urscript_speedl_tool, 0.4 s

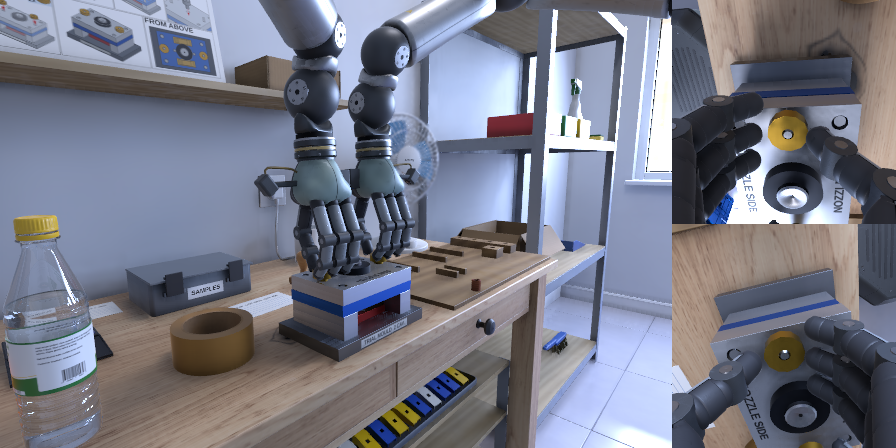R 67 139 635, 3 100 -5, 60 -6 -80, 30, tips 0 -25 145, 23 23 147, 0 23 147, -23 23 146. L -22 139 541, 4 100 -4, -59 6 80, 30, tips 0 25 145, 23 -23 147, 0 -23 147, -23 -23 146. Base. Camera 1017, 0 15 99, 100 2 0

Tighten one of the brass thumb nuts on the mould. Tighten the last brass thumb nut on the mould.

speedl(in_tool([-0.001, 0.001, 0.014, -0.01, 0.05, -0.77]), a=5) # right
rq_move(202) # right
set_thumb([0.000, -0.004, 0.000]) # right
set_index([0.000, -0.014, 0.000]) # right
set_middle([0.000, -0.001, 0.000]) # right
set_ring([0.000, -0.011, 0.000]) # right
speedl(in_tool([0.000, 0.001, 0.013, 0.00, -0.05, -0.78]), a=5) # left
rq_move(208) # left
set_thumb([0.000, 0.006, -0.002]) # left
set_index([0.000, 0.013, 0.000]) # left
set_middle([0.000, 0.007, -0.001]) # left
set_ring([0.000, 0.013, 0.000]) # left
set_base([0.000, 0.000, 0.000])
